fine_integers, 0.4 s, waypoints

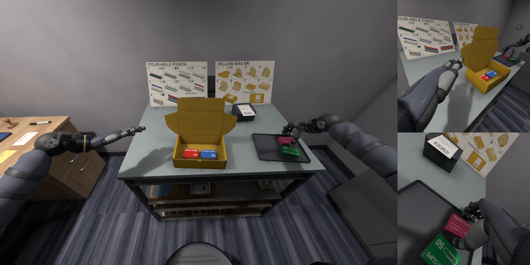R 600 -492 900, 0 0 -100, 100 -6 0, 60, tips 15 9 124, 21 84 126, 4 85 125, -13 85 122, -27 86 109. L 467 244 996, -17 -70 -70, -92 37 -15, 29, tips 56 -104 74, 27 -143 97, 4 -154 102, -17 -145 97, -40 -123 85. Base. Head -2 44. Camera 132 -3 1410, 72 -2 -69, -3 -100 0
60039,-49173,89981,-22875,-21480,-23,6038,1490,888,12421,2098,8390,12557,356,8463,12546,-1286,8501,12180,-2704,8640,10902,46749,24369,99642,13135,-20919,7272,2915,5565,-10423,7391,2666,-14320,9683,425,-15355,10214,-1728,-14486,9690,-4031,-12255,8526,0,0,0,-341,7681

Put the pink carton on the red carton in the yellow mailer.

59998,-49172,88274,-22890,-21489,-43,6065,1495,897,12423,2096,8395,12557,358,8481,12549,-1284,8519,12181,-2707,8647,10901,46735,24377,99642,13132,-20919,7273,2867,5496,-10381,7438,2669,-14282,9652,388,-15291,10223,-1726,-14511,9668,-4038,-12312,8470,8,0,-2,-334,7682
